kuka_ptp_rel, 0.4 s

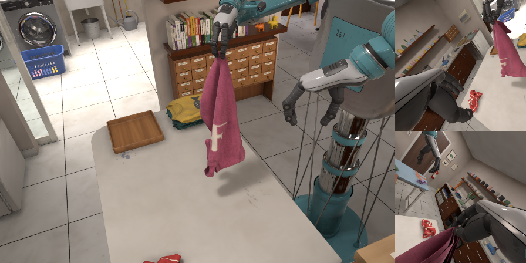R joints 67 29 -46 104 56 -68 13, 537 -51 532, 29 22 -93, 65 66 36, 0, tips 17 46 122, 25 54 125, 4 52 123. L joints 63 60 -36 102 78 -78 4, 502 308 522, 9 -5 -99, -87 49 -10, 46, tips 15 -16 124, 21 -77 125, 4 -78 125. Torso joints 524. Base. Camera 875 715 899, -24 -75 -61, -93 36 -7

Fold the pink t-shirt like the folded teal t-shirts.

R: PTP_REL {A1 0.49, A2 1.65, A3 0.55, A4 0.47, A5 9.70, A6 -0.14, A7 -11.60}
L: GRIP(46.3)
